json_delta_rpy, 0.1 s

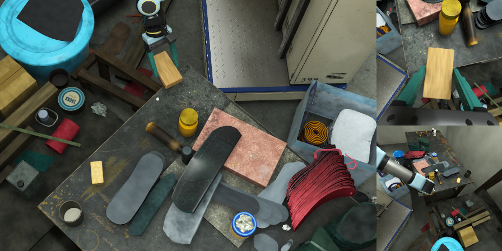R 571 -502 472, 38 20 -90, 47 -88 1, 60. Camera 1370 -569 1938, -38 8 -92, 6 100 6

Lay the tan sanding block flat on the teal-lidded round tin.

{"arm": {"position": {"x": -6.7, "y": -15.8, "z": -10.0}, "rotation": {"roll": 0.1, "pitch": 0.0, "yaw": -4.2}, "grip": 0.63}}
